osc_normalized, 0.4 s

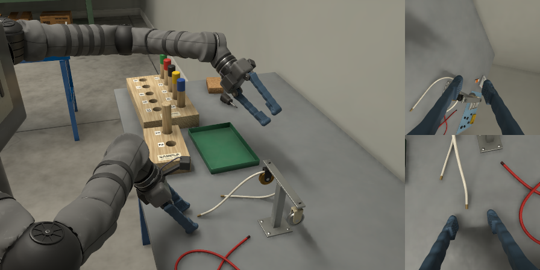R 537 -53 872, 51 15 -85, 28 -96 0, 60. L 757 134 1064, 63 -57 -54, 34 -42 84, 40. Camera 554 -746 1556, 2 84 -54, 100 -1 2

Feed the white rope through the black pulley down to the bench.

[-0.030, -0.096, 0.356, 0.000, 0.000, 0.000, 0.03, 0.000, 0.000, 0.000, 0.000, 0.000, 0.000, 0.35]
